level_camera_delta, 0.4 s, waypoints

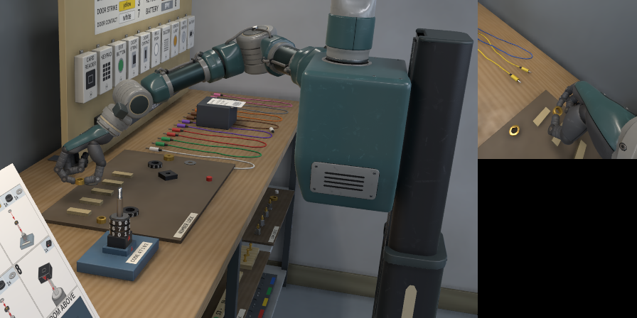R -313 540 1341, 0 97 -25, -100 -3 -9, 8, tips 18 29 106, 18 60 108, 7 44 66, -10 42 59, -21 41 53. Base. Camera 605, 2 32 95, 100 -6 0

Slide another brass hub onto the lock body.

R514472476501442501498t500501499i501497498m500500500r500500500l500499500 B500500500
